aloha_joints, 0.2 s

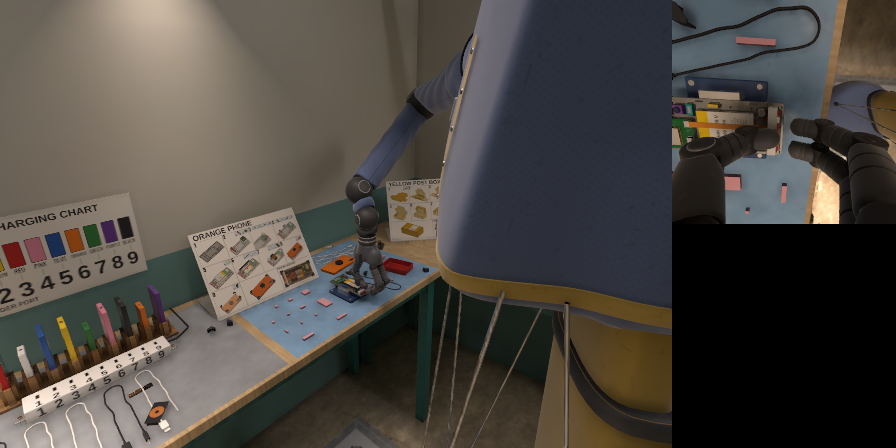R joints 73 71 -121 123 -51 -29 -17, 413 -430 39, 0 0 -100, -88 48 0, 10, tips 0 -17 158, 15 16 160, -15 16 161. Torso joints 919. Base. Camera 155 648 676, 30 -89 -33, -95 -30 -5
[1.275, 1.234, -2.112, 2.153, -0.888, -0.511, -0.300, 0.07, 0.000, -0.017, 0.158, 0.015, 0.016, 0.160, -0.015, 0.016, 0.161, 0.919, 0.000, 0.000, 0.000]

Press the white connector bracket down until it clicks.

[1.286, 1.243, -2.105, 2.166, -0.912, -0.499, -0.289, 0.08, 0.000, -0.019, 0.162, 0.015, 0.016, 0.160, -0.015, 0.017, 0.161, 0.919, 0.000, 0.000, 0.000]
